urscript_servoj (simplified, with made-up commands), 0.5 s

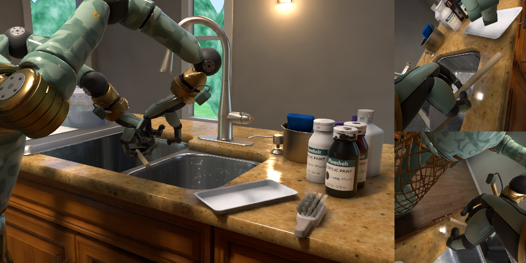R joints 138 -6 -31 92 -129 89 15, 362 -189 119, 12 8 -99, -45 89 2, 18, tips 14 18 90, 14 61 91, 5 37 62. L joints 117 -1 60 93 79 40 -111, 412 -87 64, 0 1 -100, -81 59 1, 2, tips 15 -27 90, 16 -46 91, 5 -38 53. Torso joints 716. Camera -248 -683 313, 82 54 -21, 55 -84 0
right: servoj([2.4081, -0.1056, -0.5478, 1.6040, -2.2540, 1.5607, 0.2657])
right: rq_move(198)
right: set_thumb([0.014, 0.018, 0.090])
right: set_index([0.014, 0.061, 0.091])
right: set_middle([0.005, 0.037, 0.062])
left: servoj([2.0388, -0.0113, 1.0468, 1.6250, 1.3817, 0.7034, -1.9451])
left: rq_move(248)
left: set_thumb([0.015, -0.027, 0.090])
left: set_index([0.016, -0.046, 0.091])
left: set_middle([0.005, -0.038, 0.053])
set_torso([0.716])

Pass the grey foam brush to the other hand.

right: servoj([2.3695, -0.1646, -0.4704, 1.5427, -2.2982, 1.5733, 0.1781])
right: rq_move(197)
right: set_thumb([0.014, 0.018, 0.091])
left: servoj([1.9170, -0.0851, 1.1295, 1.3721, 1.6038, 0.6538, -2.4570])
left: rq_move(255)
left: set_thumb([0.016, -0.032, 0.088])
left: set_index([0.017, -0.042, 0.089])
